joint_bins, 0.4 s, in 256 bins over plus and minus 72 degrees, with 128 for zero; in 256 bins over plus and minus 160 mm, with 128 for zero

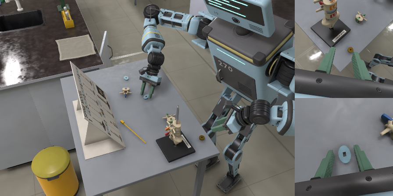R joints 126 70 -123 130 -128 50 55, 459 -284 23, 47 16 -87, 33 -94 0, 43. L joints 122 72 -92 125 -72 53 -22, 448 199 179, 23 -63 -74, -94 -34 -1, 38. Torso joints 419. Base. Camera 1137 655 1057, -44 -60 -67, -80 61 -2

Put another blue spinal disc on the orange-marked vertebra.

126 128 128 128 126 127 129 100 128 128 128 128 128 128 128 87 128 128 128 128
